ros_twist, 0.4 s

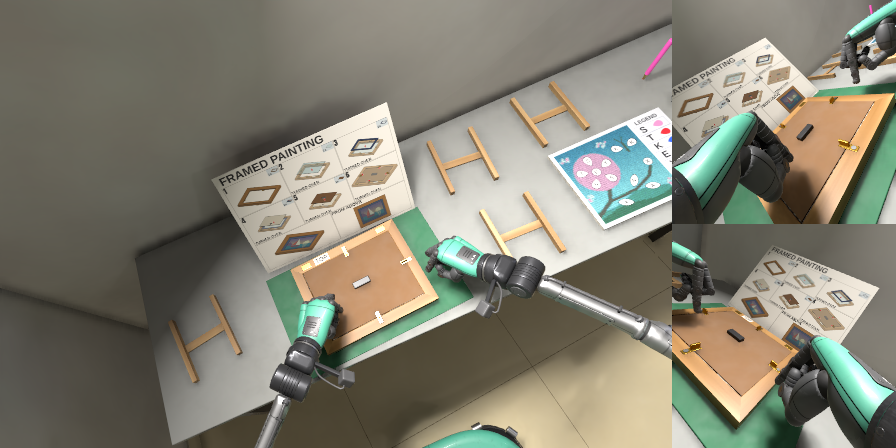R 613 -165 62, 20 40 -89, 86 36 35, 0, tips 21 44 80, 17 48 125, 6 43 74, -10 40 66, -22 39 60. L 610 68 64, 24 -34 -91, -80 46 -39, 0, tips 21 -44 80, 18 -46 124, 6 -44 74, -10 -40 67, -22 -38 60. Base. Camera 380 14 1009, 42 -2 -91, -37 -92 -15

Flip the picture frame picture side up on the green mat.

right_twist: {linear: {x: -0.035, y: -0.037, z: 0.014}, angular: {x: 0.12, y: -0.01, z: 0.26}}
right_gripper: {position: 0.000}
right_thumb: {thumb_x: 0.000, thumb_y: 0.000, thumb_z: 0.000}
right_index: {index_x: 0.000, index_y: 0.000, index_z: 0.000}
right_middle: {middle_x: 0.000, middle_y: 0.000, middle_z: 0.000}
right_ring: {ring_x: 0.000, ring_y: 0.000, ring_z: 0.000}
right_little: {little_x: 0.000, little_y: 0.000, little_z: 0.000}
left_twist: {linear: {x: -0.070, y: 0.194, z: 0.010}, angular: {x: -0.28, y: 0.14, z: 0.13}}
left_gripper: {position: 0.000}
left_thumb: {thumb_x: 0.000, thumb_y: 0.000, thumb_z: 0.000}
left_index: {index_x: 0.001, index_y: 0.002, index_z: -0.001}
left_middle: {middle_x: 0.000, middle_y: 0.000, middle_z: 0.000}
left_ring: {ring_x: 0.000, ring_y: 0.000, ring_z: 0.000}
left_little: {little_x: 0.000, little_y: 0.000, little_z: 0.000}
cmd_vel: {linear: {x: 0.000, y: 0.000}, angular: {z: 0.000}}
